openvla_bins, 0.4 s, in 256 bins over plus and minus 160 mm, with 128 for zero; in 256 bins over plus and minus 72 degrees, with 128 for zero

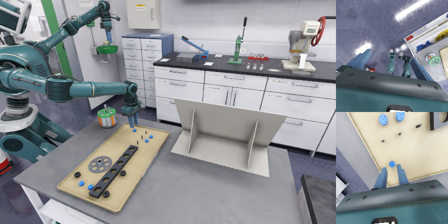R -184 64 996, 1 87 49, -48 43 -76, 27. L -412 -505 1300, 2 87 49, 38 45 -81, 110. Base. Camera 592, -2 -87 -49

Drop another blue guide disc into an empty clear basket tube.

128 134 130 128 128 128 63 128 128 128 128 128 128 255 128 128 128
